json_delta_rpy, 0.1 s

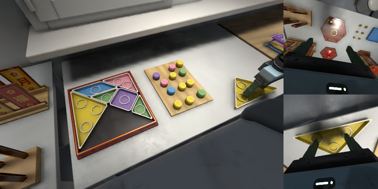R 325 -585 36, 0 0 -100, 0 100 0, 84. L 405 561 307, 0 0 -100, 0 100 0, 110. Base. Head -23 55. Camera 212 -28 455, 53 -22 -82, -39 -92 0

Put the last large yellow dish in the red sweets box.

{"right": {"position": {"x": 0.0, "y": -0.1, "z": -5.9}}}
